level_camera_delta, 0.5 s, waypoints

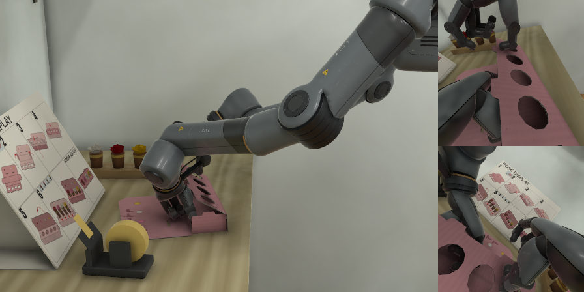R -108 530 1492, -35 93 -6, -92 -36 -18, 27, tips 17 17 107, 27 77 109, 6 44 75, -13 41 66. L -70 618 1399, 39 92 8, 35 -7 -93, 26, tips 18 -17 107, 27 -75 108, 6 -44 73, -13 -41 66. Base. Camera 618, 0 30 95, 100 1 0

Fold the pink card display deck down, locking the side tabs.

R493523500502501492502t500498501i500500500m500500500r500500500 L438488492491479508503t500501500i500498501m500500502r500501501 B500500500
